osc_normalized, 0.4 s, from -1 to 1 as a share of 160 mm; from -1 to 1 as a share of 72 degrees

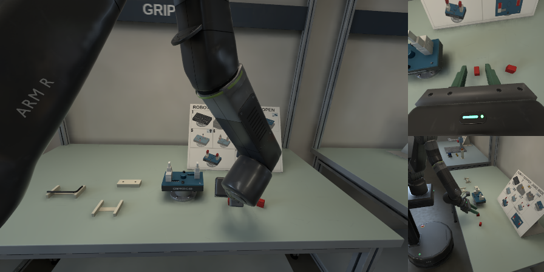R 487 -370 55, 77 -3 -64, -4 -100 0, 42. Base. Camera -1 -278 396, 95 0 -32, 1 -100 4

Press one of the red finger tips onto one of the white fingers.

[0.054, -0.005, -0.067, 0.000, 0.000, 0.000, 0.41, 0.000, 0.000, 0.000]
